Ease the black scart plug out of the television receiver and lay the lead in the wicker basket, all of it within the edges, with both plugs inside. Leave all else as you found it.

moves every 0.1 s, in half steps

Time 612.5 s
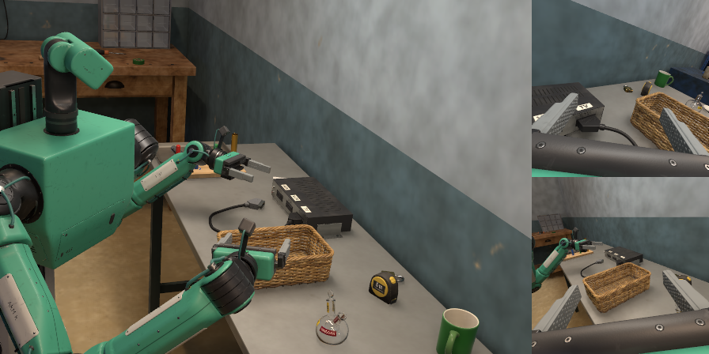C521 R512651548523507597597490477110e427706496 L515677700589506456456491410110e393731721

R497498501 L497498501
R497494501 L497494501
R497482501e502484501 L498482499e502486501
R498468499e500468500 L498468499e501468498
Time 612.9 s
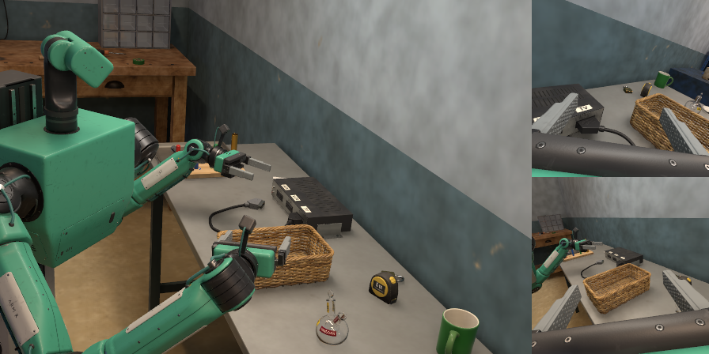C521 R512649548523507597597490477110e428705496 L515675700589506456456491410110e393730722

R498454499e500456500 L497454501e502456501
R496446500e503452499 L497446501e505454508
R497446501e504452500 L498446499e508454507
R497450501e503454499 L498450499e505456503
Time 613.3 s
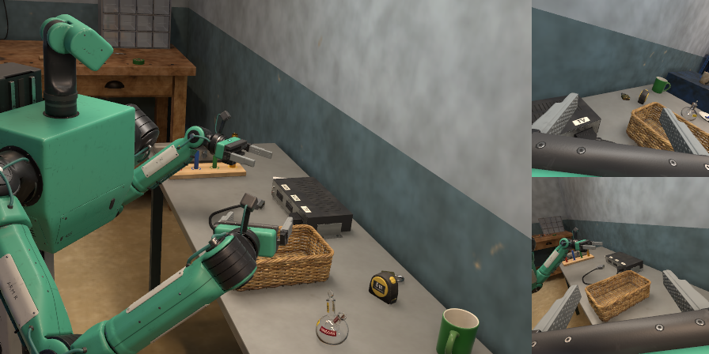C521 R512638548523507597597490477110e428695496 L515664700589507456456491410110e394721723

R498456499e500456500 L497456501e500458500
R498456499e500458500 L497456501e500458500
R497458501e500458500 L497456501e500458500
R497456501e500458500 L498456499e502458501
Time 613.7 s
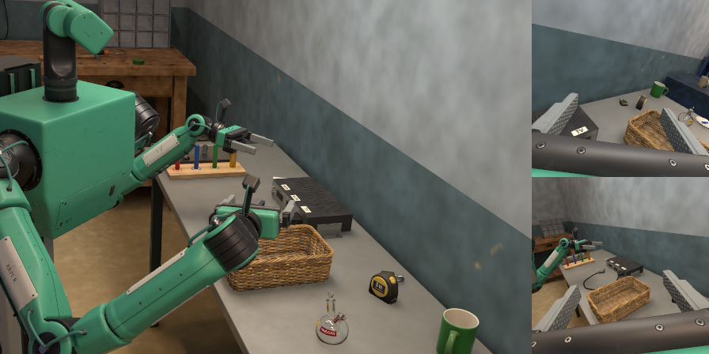C521 R512629548523507597597490477110e428686496 L515655700589506456456491410110e394711723

R497456501e500458500 L498456499e502458501
R497462498e499462502 L497462498e499460495
R497476498e495470504 L496474500e494468490
R497490501 Le495484492
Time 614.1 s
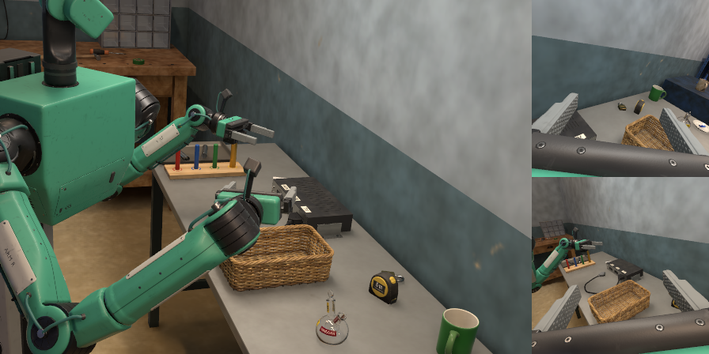C521 R512622548523507597597490477110e427678496 L515648700589506456456491410110e393703722

hold
hold
hold
hold
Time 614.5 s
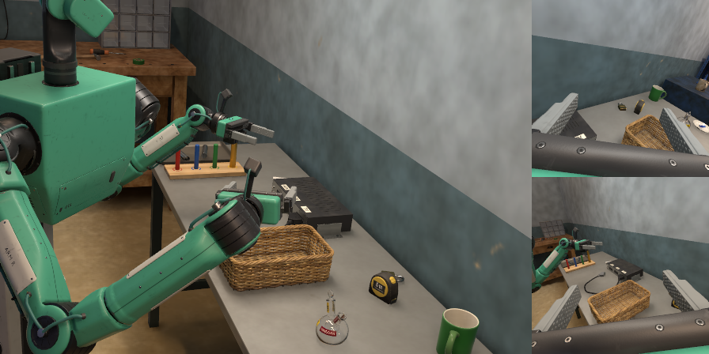C521 R512622548523507597597490477110e427678496 L515649700589506456456491410110e393703721

L517516503501494510497
L540538507502488520493
R498498499 L552554510504482525500
L554562511504480528496
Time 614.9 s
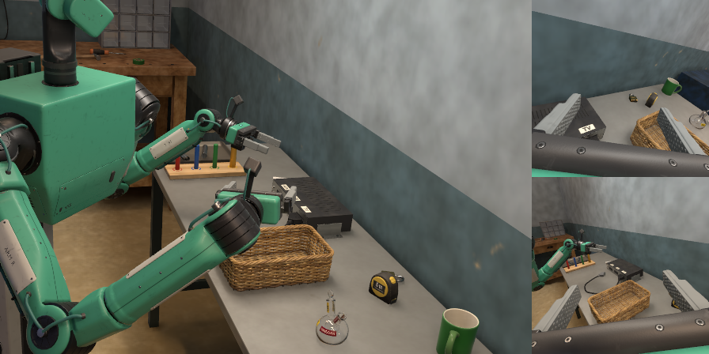C521 R512622548523507597597490477110e427678496 L523658702591520465467487407099e398702725

L549560508503480530500
L544556505503480530496
L539556505505480531500
L534556502505480531496
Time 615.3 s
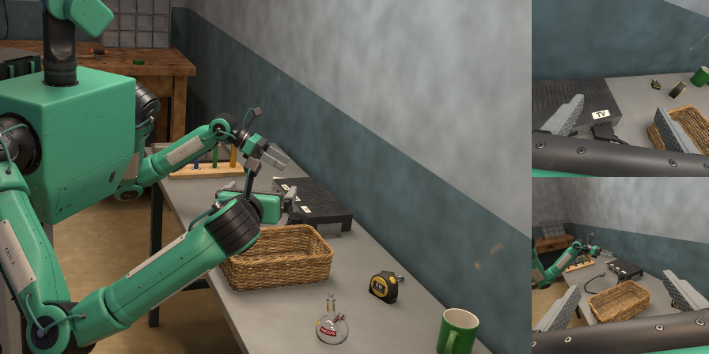C521 R512622548523507597597490477110e427678496 L533670703589541478484484403091e410703728

L528554500504480533500
L522550499502480532496
L514546497503480530500
L506544494505480531496
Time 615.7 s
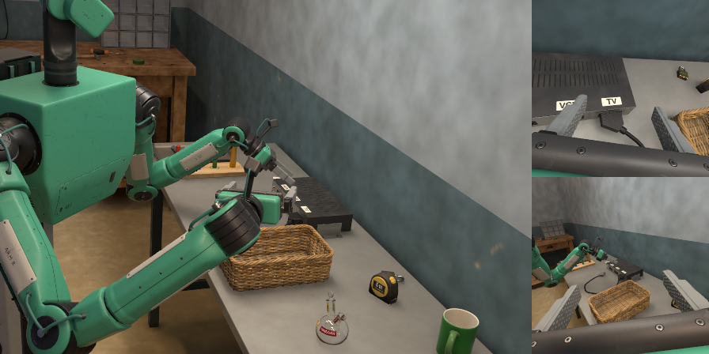C521 R512622548523507597597490477110e427678496 L538680703581559490500484401087e422703729

L499540490505480531500
L494538490505480531496
L490538489503482530500
L488534488503482530496e551476524
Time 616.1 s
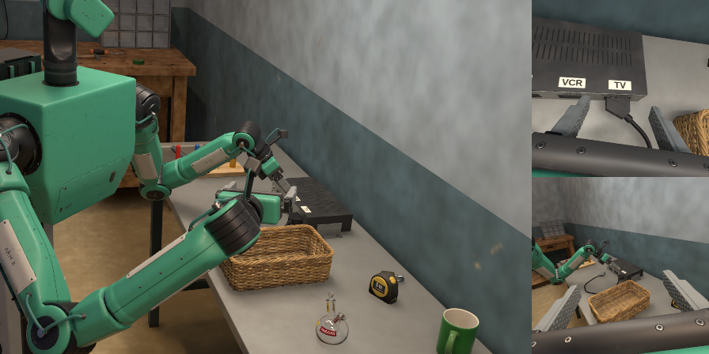C521 R512622548523507597597490477110e427678496 L537691700564577504519490402075e432702730

L487530487502480532500e557454545
L486530489504480533497e561440555
L488526488503482530500e559444545
L492522490502484524500e553454532
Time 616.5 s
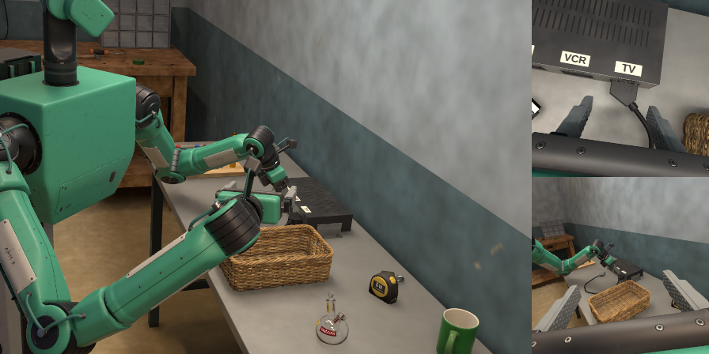C521 R512622548523507597597490477110e427678496 L535697698544589514534498406072e444692740

L494512494501490514500e534472518
Le513490505
L496496500
hold
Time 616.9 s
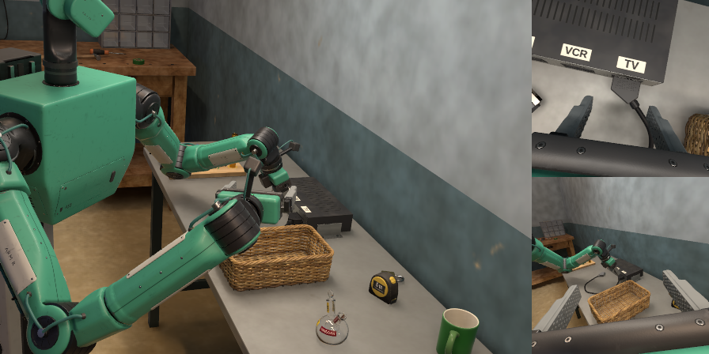C521 R512622548523507597597490477110e427678496 L535698698540591516537500407072e447688742

hold
hold
L497496498
hold
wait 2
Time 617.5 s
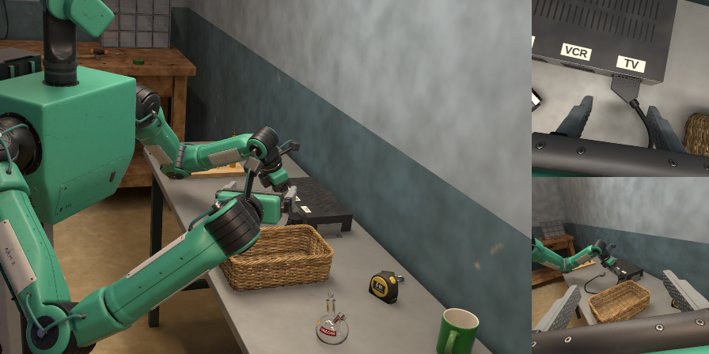C521 R512622548523507597597490477110e427678496 L535698698540591515537500407072e447688742

L506512501500502500497e504486512
L517530503500504500494e506470525
L525540505e509462528
L526540504500504500496e512464523
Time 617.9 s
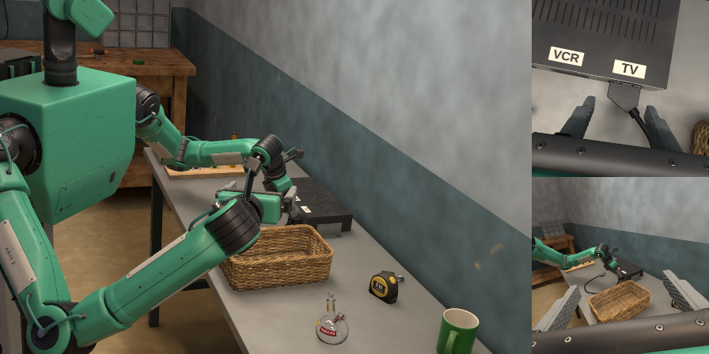C521 R512622548523507597597490477110e427678496 L539705698539591515535500406062e448683747

L523538504e509480512
L519534504
L514528504501502498500
L510520503
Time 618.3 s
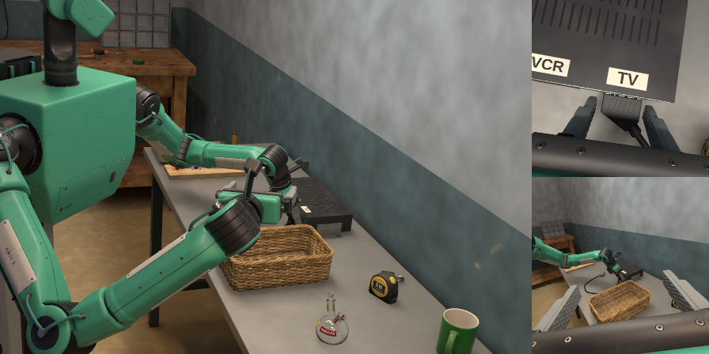C521 R512622548523507597597490477110e427678496 L543712699540591515534500406062e449681748

L503510502
L498502499500500500497
hold
L498498499500500500460
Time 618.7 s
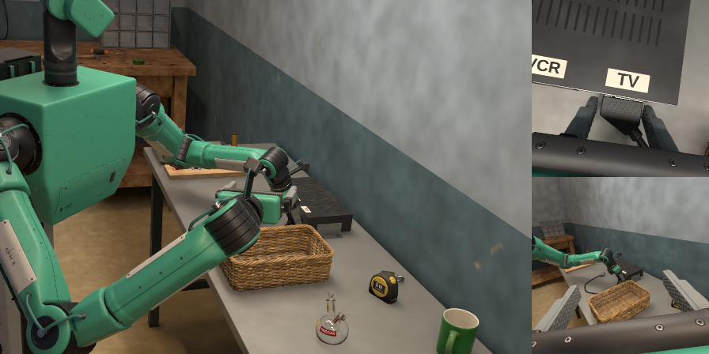C521 R512622548523507597597490477110e427678496 L543714700540591515533501406050e449681748

L498498499500500500460
L497498501500500500490
L497498501500500500490
L497498501500500500490
hold
hold
hold
L498498499
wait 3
L494498499500496500500
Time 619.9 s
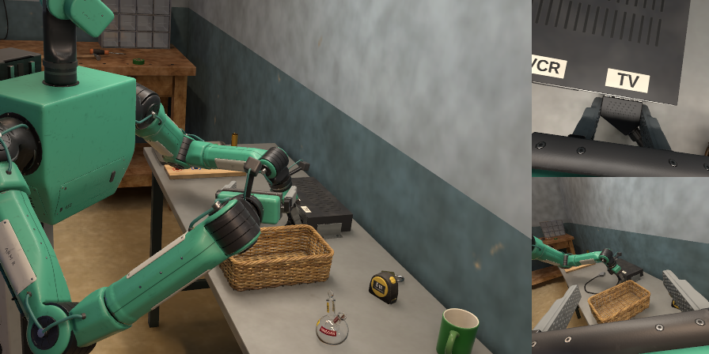C521 R512622548523507597597490477110e427678496 L543714699540591514533501406047e449681748

L490498497500494500500
L487498495500492500500
hold
L486496496499502502500
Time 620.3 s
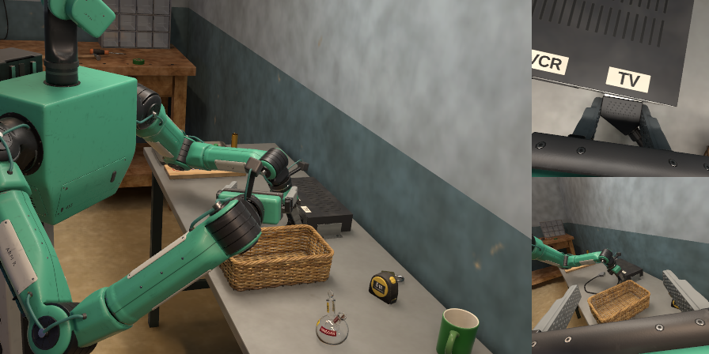C521 R513622548523507597597491477110e427678496 L543714699540590516537500407047e449682747

L486496496499508502500
L486496496499512502500
L484496495499512502500
L484496495499504502500
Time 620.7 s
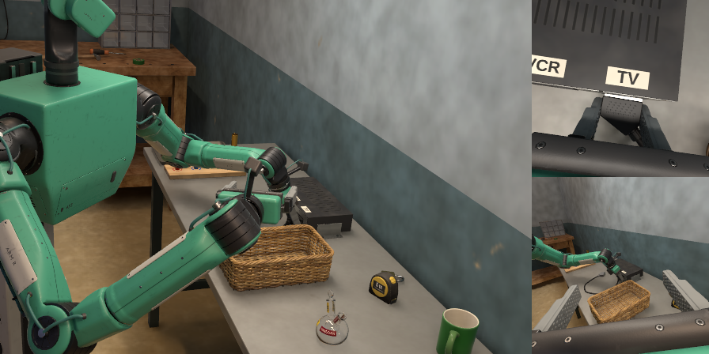C521 R512622548523507597597490477110e427678496 L543714699541590513530500405047e447681748

L485496494499494502500
L485496494501488503500
L485496494501488503500
L490498497500496500500
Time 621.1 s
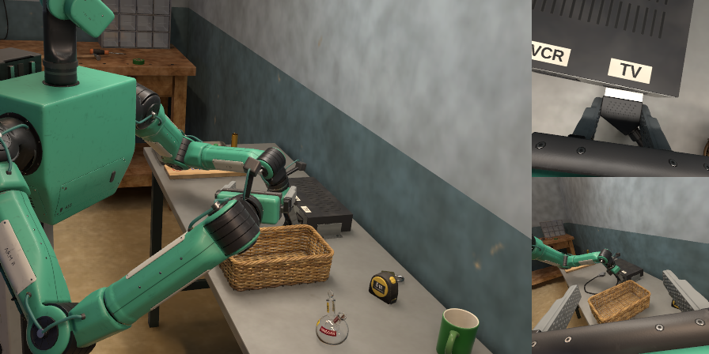C521 R512622548523507597597490477110e427678496 L541714699539591516536501407047e448682747

L496498500500506500500
L497498501500512500500
L496498500500510500500
L492496498500502500500
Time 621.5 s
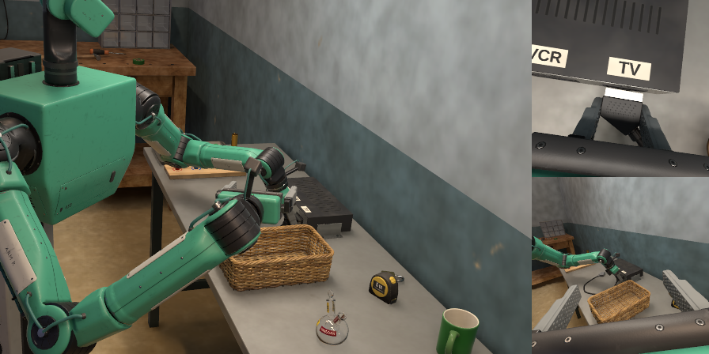C521 R512622548523507597597490477110e427678496 L540714699540591513531501405047e447681748

L490496497500496500500
hold
L495498497500498500500
hold
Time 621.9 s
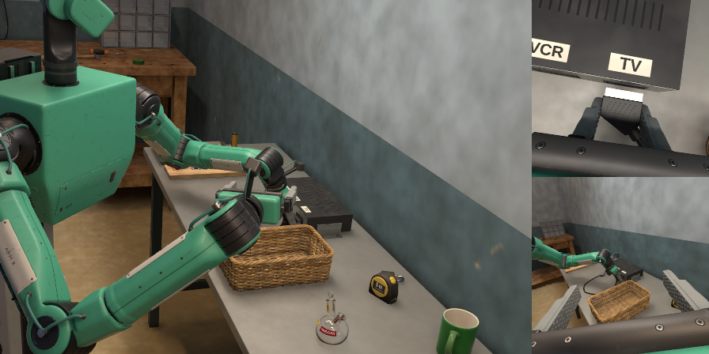C521 R512622548523507597597490477110e427678496 L539714698539591514533501406047e447682748

hold
L494494499
L489488496
L482478494
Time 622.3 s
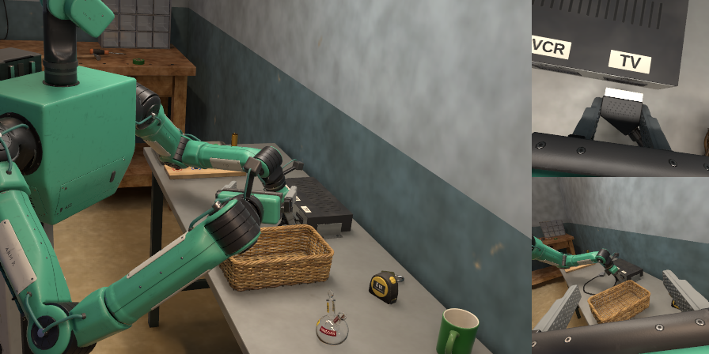C521 R512622548523507597597490477110e427678496 L538712697540591514533500406047e446682748

L478466494500502500500
L476446493500504500500
L478426494499506502500
L484404495499508502500e530440532
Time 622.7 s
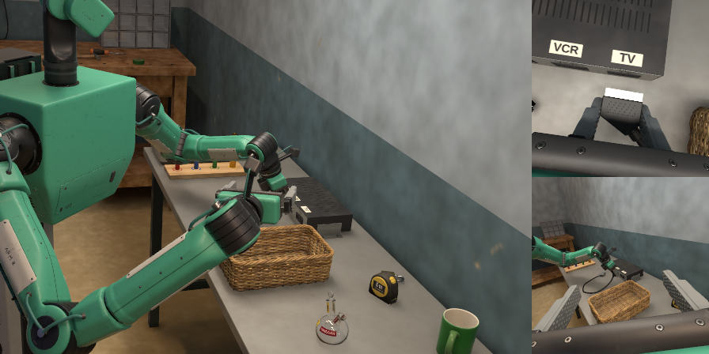C521 R512622548523507597597490477110e427678496 L534700696540591512530500405047e447679750

L490390497499510502500e540428535
L495376497499514502500e547412535
L500370496499516502500e547414530
L503362495499518502500e549398527
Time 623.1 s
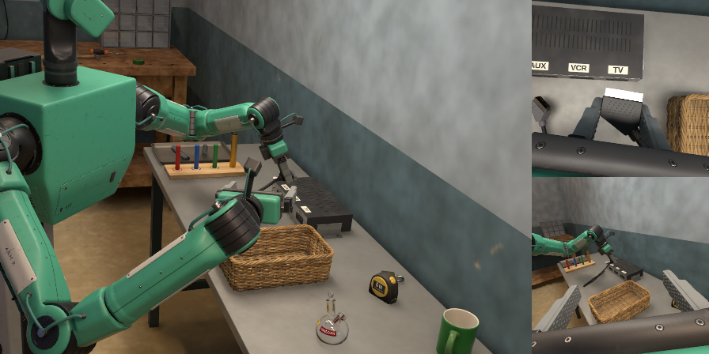C521 R512622548523507597597490477110e427678496 L534674696540591508520500402047e455662757

L506360494499518502500e549400520
L510362492500520500500e549406511
L513366489498522499500e547410503
L516370489498524499500e538404502
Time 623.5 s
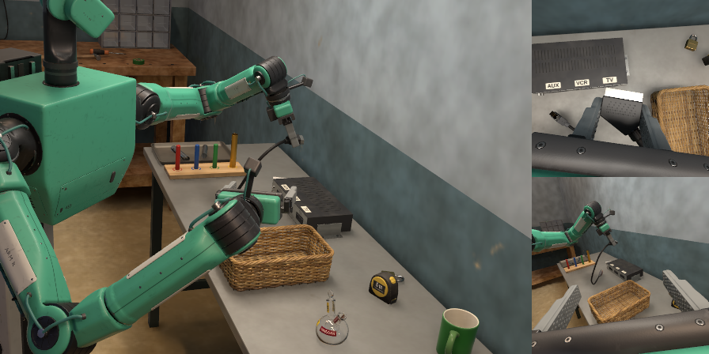C521 R512622548523507597597490477110e427678496 L536646695541591501504499400047e465643760

L516374484498526499500
L517382480499526497500
L519388476499526497500
L521394473499528497500
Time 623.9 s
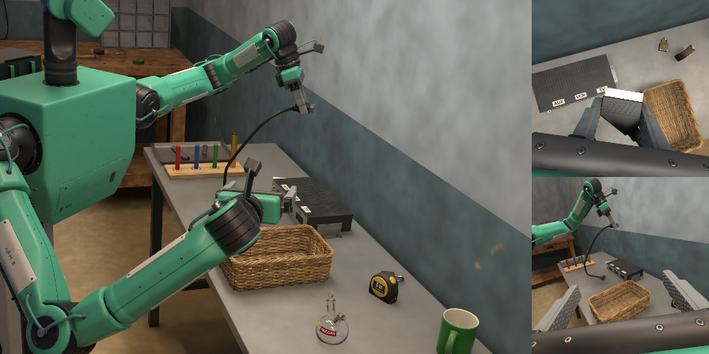C521 R512622548523507597597490477110e427678496 L541621691541591493485499401047e471621759

L521400468499530497500
L519406465499530497500
L519410460499528497500
L519416453499528497500
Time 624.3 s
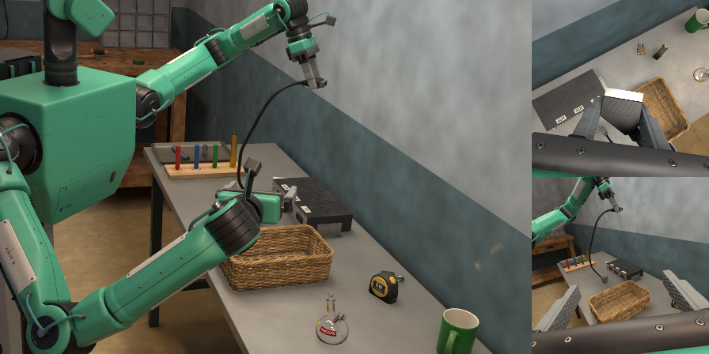C521 R512622548523507597597490477110e427678496 L546604684541590485466499406047e472600756

L519422448498530499500
L519430444498530499500
L518434439498528499500
L519440430498524499500
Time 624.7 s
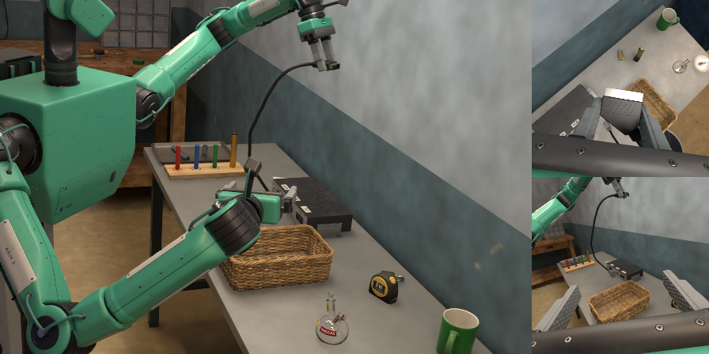C521 R512622548523507597597490477110e427678496 L551588671536590475445499416047e475582747

L520446423498520499500
L522456416500514500500
L524462409498508499500e534444427
L528470403498502499500e537450422
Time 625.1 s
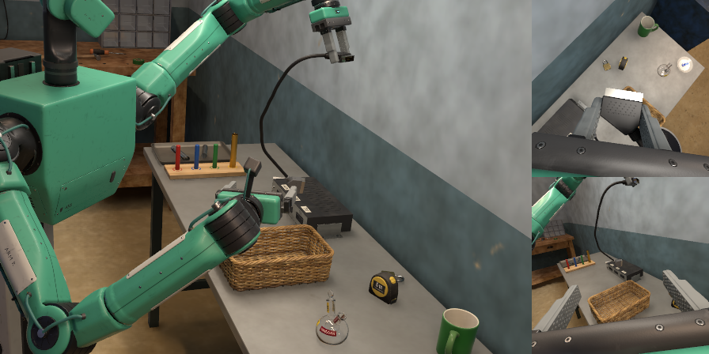C521 R512622548523507597597490477110e427678496 L556580655534590471438498422047e480568734

L532478400498496499500e540456417
L532486400498488499500e539458411
L533494401498482499500e534462408
L532496407499478497500e529464408
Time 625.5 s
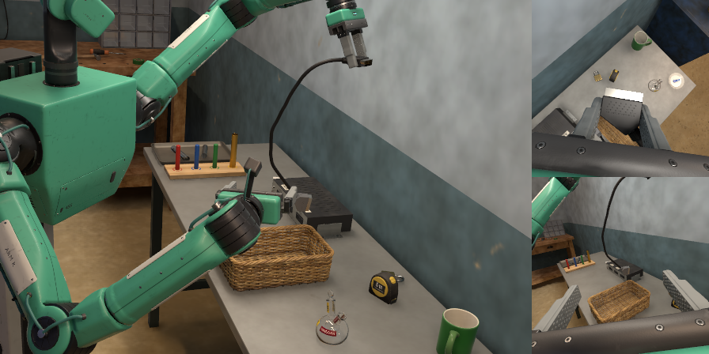C521 R512622548523507597597490477110e427678496 L565577632537589474446498416047e487559716

L530500415501476498500e525470410
L525502427498478499500e525482419
L520504440498482499500e530500434
L514502462498486499500e530510453
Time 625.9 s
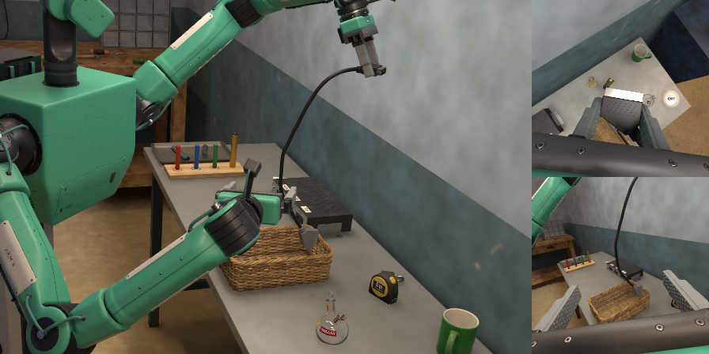C521 R512622547523507597597490477110e427678496 L571578617541589480459498409047e492555700

L509500477500490500500e523510469
Le513506482
L497498498
hold
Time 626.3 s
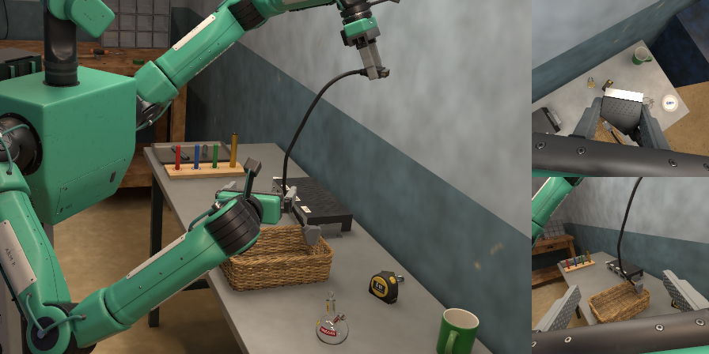C521 R512622548523507597597490477110e427678496 L572579615542589481462498408047e495556697

L496496500
hold
hold
hold
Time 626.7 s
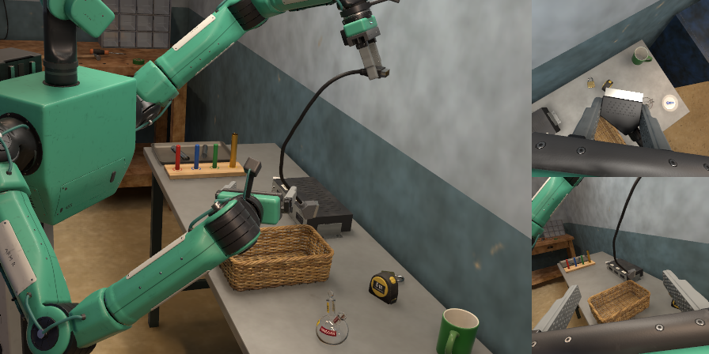C521 R512622548523507597597490477110e427678496 L572578615542589481462498408047e495556697

L495498501
hold
hold
L497496501
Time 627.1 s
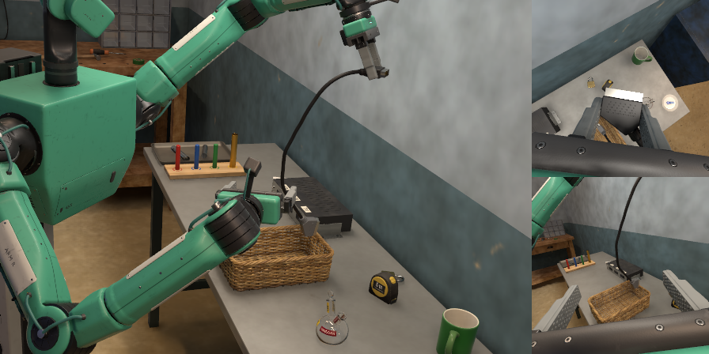C521 R512622548523507597597490477110e427678496 L572579615542589481462498408047e495556697

hold
L496498500
L496508500500498500500
L497520498
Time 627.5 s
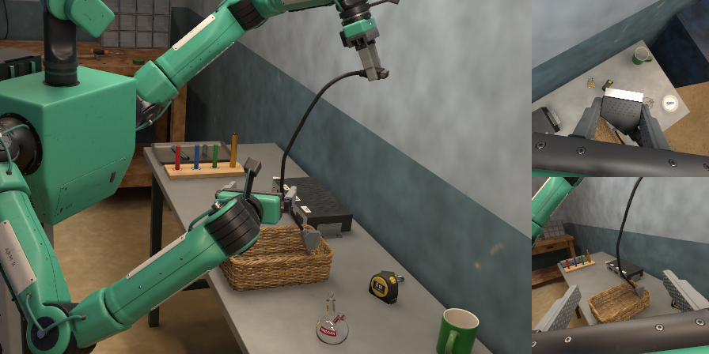C521 R512622548523507597597490477110e427678496 L572580615542589481462498407047e495556697

L496544495501496498500
L496568495501492498500
L491592499501490498500e515522514
L488608504503488499500e518528517
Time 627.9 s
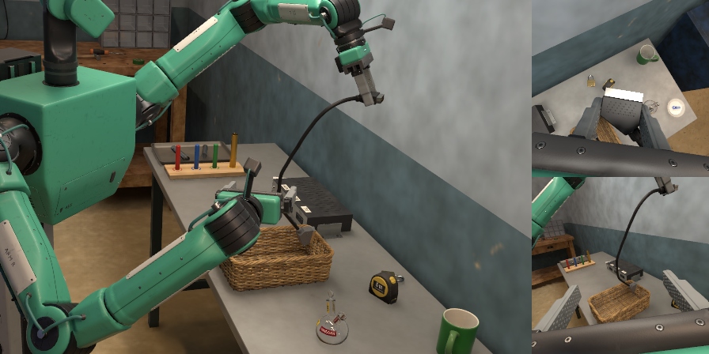C521 R512622548523507597597490477110e427678496 L571596614544588485468500405047e496559700

L485618510502486501500e517530519
L483622518499486502500
L481620524499488502500
L480618530501490503500e515532521
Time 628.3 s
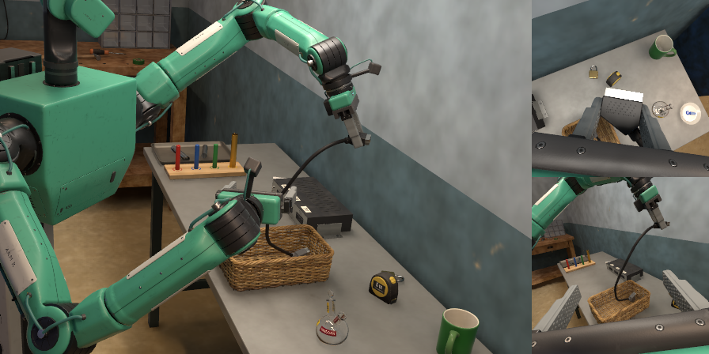C521 R512622548523507597597490477110e427678496 L568623618545589489477500403047e498564705

L480610534501492503500e514534523
L483602541501492503500e512534526
L484590546501494503500e509534528
L485582549501496503500e506534529
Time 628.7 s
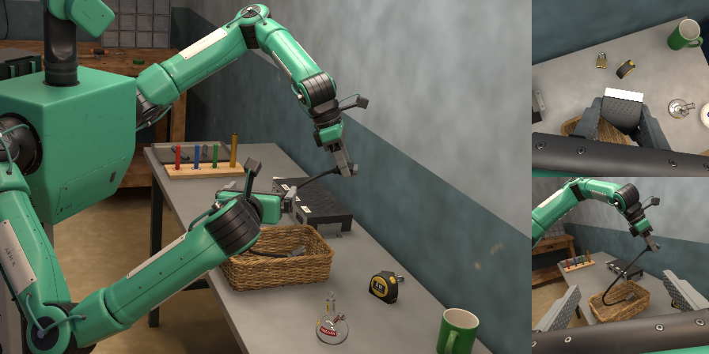C521 R512622548523507597597490477110e427678496 L565644627544589492482499402047e500571712

L485572549501494503500e503532530
L484566551502494501500e501530529
L483562548502492501500e501528526
L481560547501490503500
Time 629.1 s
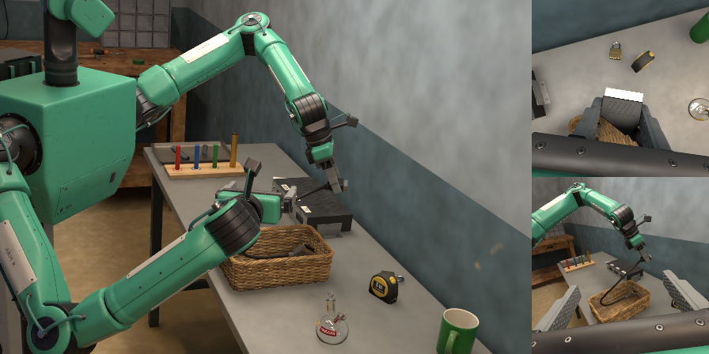C521 R512622548523507597597490477110e427678496 L561659638543590494487500401047e500578719

L478558541501484503500
L474558536499478502500
L469560528500472500500
L464562521499468502500
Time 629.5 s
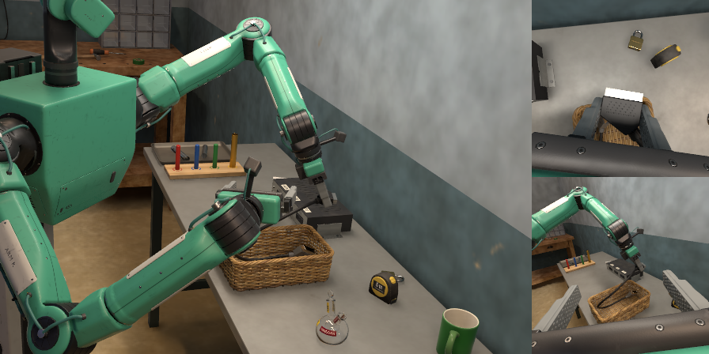C521 R512622548523507597597490477110e427678496 L556672645543590501505499400047e500582722

L463568515499464502500e526520476
L463572508499460502500
L469564505499464502500
L476548502499474502500
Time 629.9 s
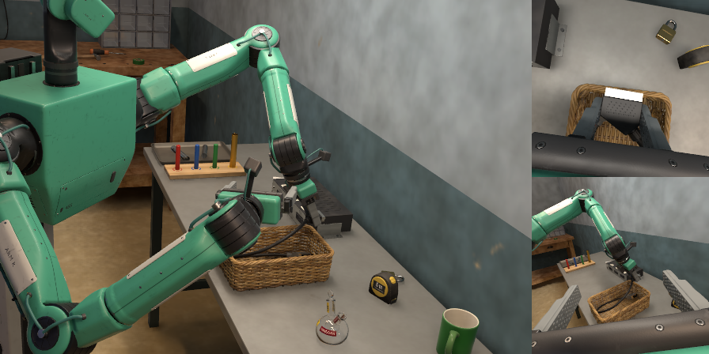C521 R512622548523507597597490477110e427678496 L550685647540591511529499404047e506586716

L483530501499482502500
L488518500500488500500
L493508500500494500500
L496502500
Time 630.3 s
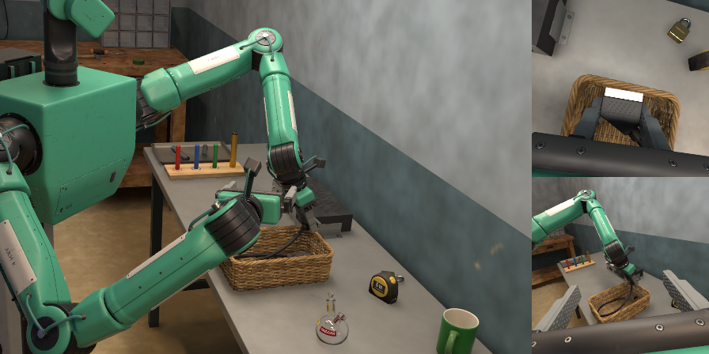C521 R512622548523507597597490477110e427678496 L548690647538591515538499408047e508587713

hold
hold
L495518501500492500500
L492540502501484498500
L490554501503480499500
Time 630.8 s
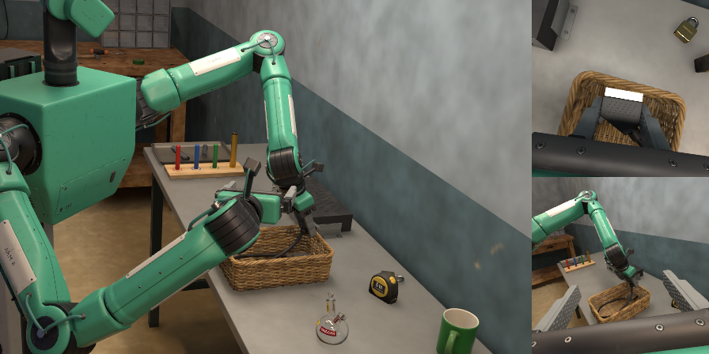C521 R512622548523507597597490477110e427678496 L547695647538591517544499410047e510589710

L490556501503482499500
L492552502502484501500
L492548502500488500500
L493542500500492500500
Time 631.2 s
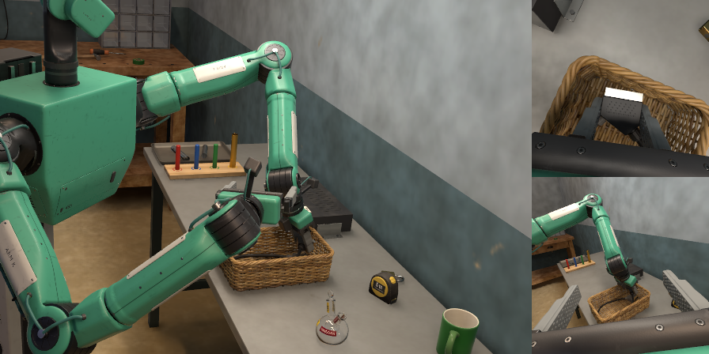C521 R512622548523507597597490477110e427678496 L546707648535591523554500416047e515595703

L495536501501494498500e515512463
L497520501e510498468
hold
hold
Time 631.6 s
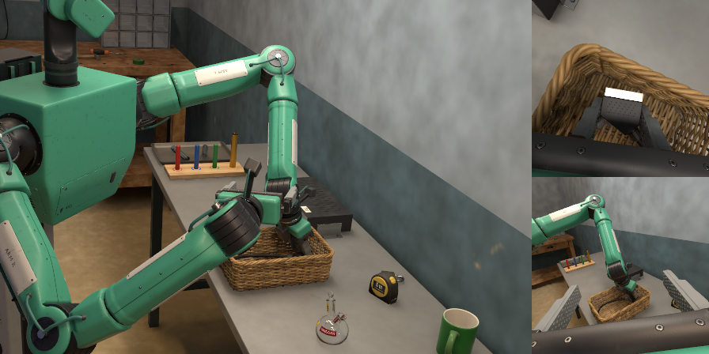C521 R512622548523507597597490477110e427678496 L546712648535591524557500418047e517596699

hold
L497498501500500500513
hold
hold
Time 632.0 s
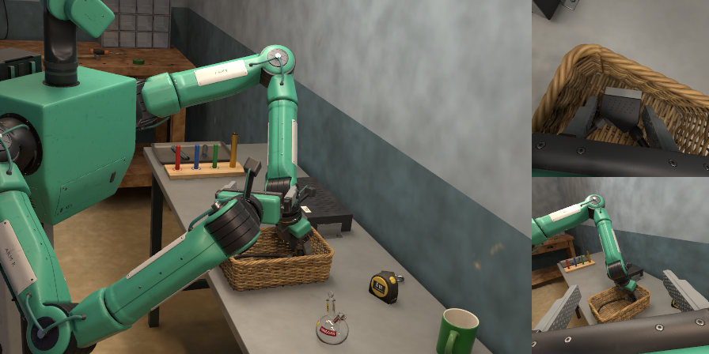C521 R512622548523507597597490477110e427678496 L546712648535591524557500418060e517596699

hold
L497494498
L491478495
L486460492500500500503
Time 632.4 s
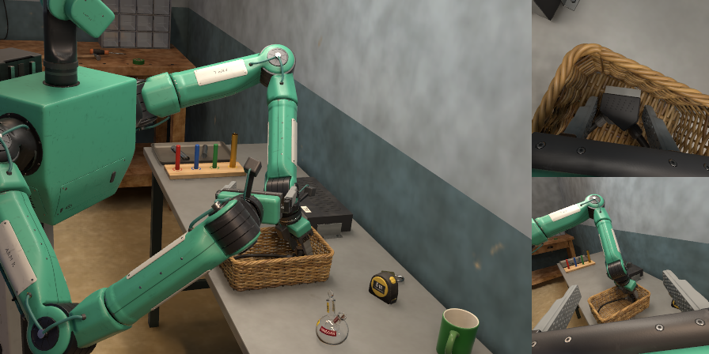C521 R512622548523507597597490477110e427678496 L545710647535591524557500418060e516595699

L483444490
L481432489500500500509
L483420490
L485410491502500501511
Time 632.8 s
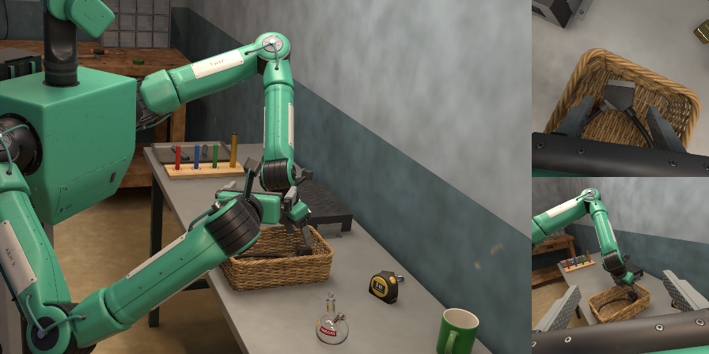C521 R512622548523507597597490477110e427678496 L542697645535591524557500418072e512586702

L485404494
L485402494500500500511
L486402492
L486406492500498500506e473464514
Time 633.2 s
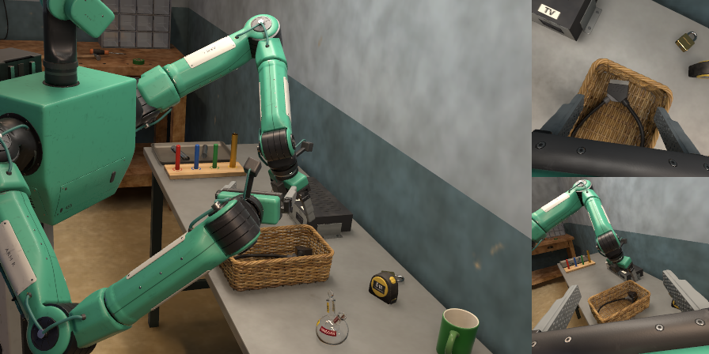C521 R512622548523507597597490477110e427678496 L539679644535591524556500417094e505576707

L488422493e479474511
L491442495
L494470499
hold
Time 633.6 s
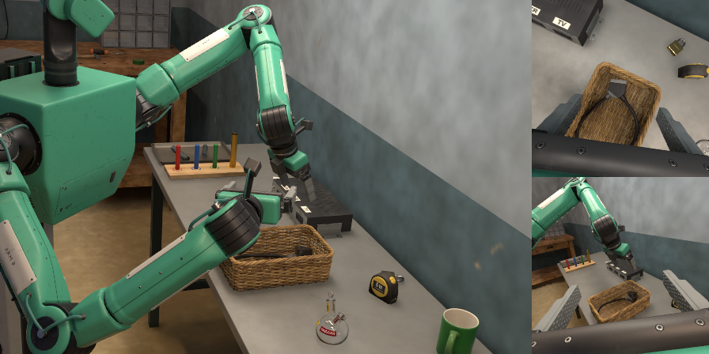C521 R512622548523507597597490477110e427678496 L538664642535591524557500418100e501571710

hold
L500498500
hold
hold
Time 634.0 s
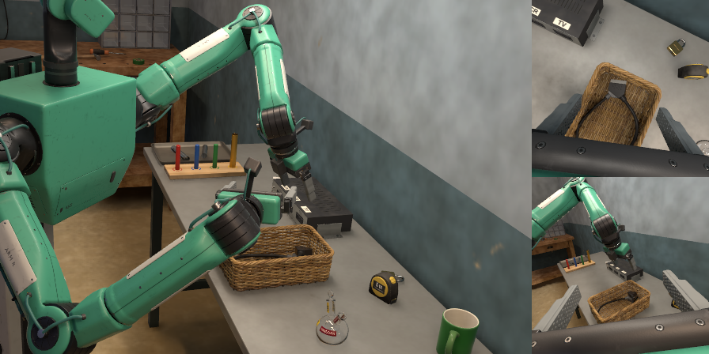C521 R512622548523507597597490477110e427678496 L538664642534591524557500418100e501571710

hold
hold
hold
hold
